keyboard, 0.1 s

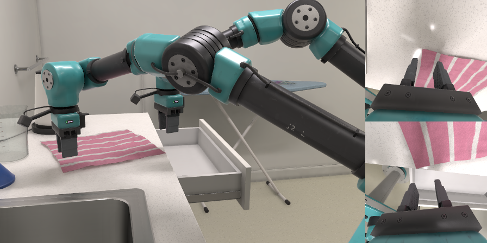R -42 301 1076, 1 100 0, -48 0 88, 38. L -302 318 910, 0 100 0, -50 0 86, 38. Camera 1289, 0 26 97, 100 0 0

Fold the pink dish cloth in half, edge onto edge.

R> a9 f5 s8
